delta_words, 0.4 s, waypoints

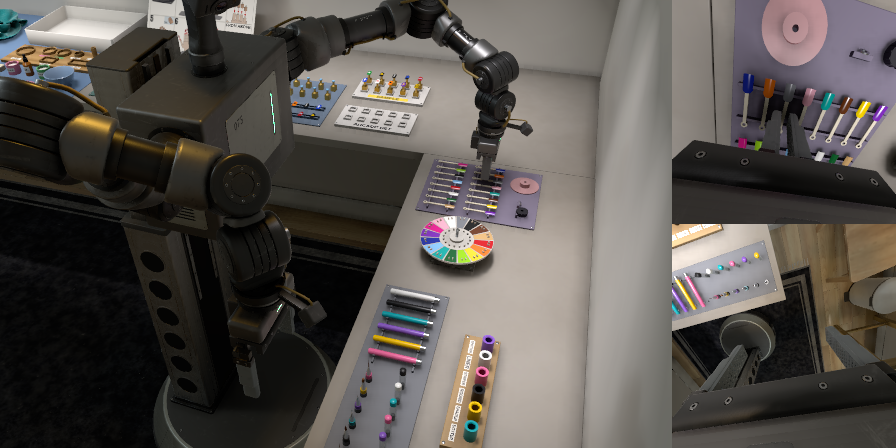R -119 738 612, 0 100 0, -34 0 -94, 110. L 353 991 1407, 0 100 -1, -31 -1 -95, 10. Base. Camera 1023, -2 63 77, 100 3 0

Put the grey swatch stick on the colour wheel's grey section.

R right 0 L left 1 down 12 B500500500
